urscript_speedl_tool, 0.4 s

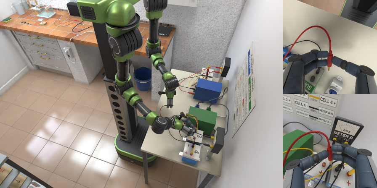R 278 965 551, 93 31 -17, -7 -32 -95, 5, tips 0 -11 127, 12 11 130, -12 11 130. L 161 1096 818, -2 94 -34, 7 34 94, 5, tips 0 11 127, 12 -11 130, -12 -11 130. Base. Camera 1180, -3 76 65, 100 4 0

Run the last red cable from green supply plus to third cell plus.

speedl(in_tool([-0.041, -0.008, 0.050, -0.27, 0.43, 0.50]), a=5) # right
rq_move(255) # right
set_thumb([0.000, 0.000, 0.000]) # right
set_index([0.000, 0.000, 0.000]) # right
set_middle([0.000, 0.000, 0.000]) # right
speedl(in_tool([-0.063, -0.106, 0.114, -0.27, 0.09, 0.36]), a=5) # left
rq_move(255) # left
set_thumb([0.000, 0.000, 0.000]) # left
set_index([0.000, 0.000, 0.000]) # left
set_middle([0.000, 0.002, -0.001]) # left
set_base([0.000, 0.000, 0.000])
